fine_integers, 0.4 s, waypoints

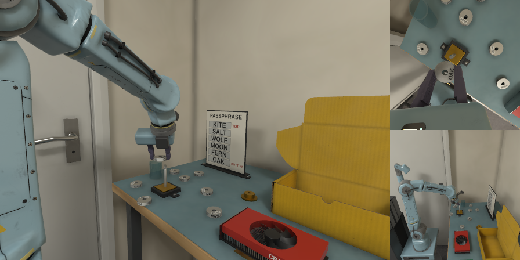R 412 178 977, 32 32 -89, 71 -70 0, 36. Base. Camera 74 -295 1125, 69 71 -12, 72 -69 1
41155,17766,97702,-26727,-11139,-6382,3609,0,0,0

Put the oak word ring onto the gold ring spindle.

43205,18432,96763,-26722,-11137,-6383,21,3,-19,0
